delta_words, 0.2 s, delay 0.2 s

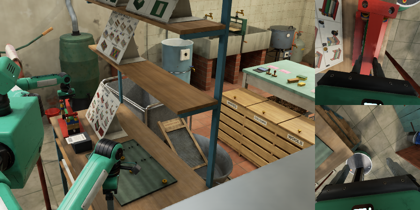R -159 771 812, 0 100 0, 5 0 -100, 110. L -626 927 1881, 0 100 -1, -91 -1 -41, 30. Base. Camera 1957, 0 44 90, 100 0 0

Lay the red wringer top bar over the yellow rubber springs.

R right 0 tipaway 0 L down 3 close 30
